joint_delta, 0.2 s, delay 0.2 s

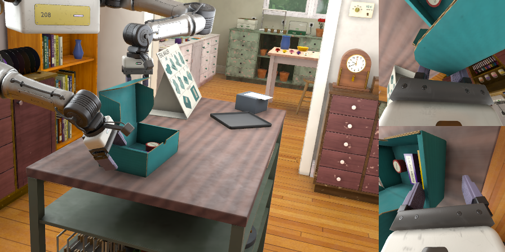R joints 52 20 -62 59 84 -65 -13, 617 -91 924, 1 56 -83, 59 -67 -44, 80. L joints 79 34 -98 117 75 -83 61, 427 101 1055, 2 1 -100, -41 -91 -2, 42. Torso joints 488. Base. Camera 1555 -657 1371, -71 63 -31, 64 76 8

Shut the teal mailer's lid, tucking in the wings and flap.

R500501500501499500500499 L495517508432522519413499 B500500500
